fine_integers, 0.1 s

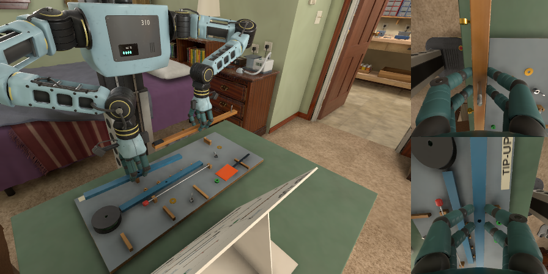R 414 -209 847, 1 0 -100, -100 9 -1, 15, tips 19 -16 131, 19 16 131, -19 16 131, -19 -16 131. L 320 134 843, 0 0 -100, 100 0 0, 18, tips 19 17 131, 19 -17 131, -19 -17 130, -19 17 131. Base. Camera 883 -379 1274, -60 58 -54, 68 73 3
41380,-20861,84726,-21190,23085,-32,1496,1857,-1561,13084,1857,1556,13111,-1857,1556,13120,-1857,-1558,13116,32044,13353,84260,22237,22182,-94,1827,1857,1739,13052,1857,-1708,13061,-1857,-1714,13039,-1857,1741,13106,0,0,0

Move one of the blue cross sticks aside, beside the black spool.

40677,-27081,84106,-20547,23779,30,41,1857,-743,12802,1857,179,12588,-1857,172,12593,-1857,-161,12588,32051,13364,84299,22245,22190,-72,367,1857,570,12642,1857,208,12244,-1857,105,12260,-1857,-176,12377,8,5,0
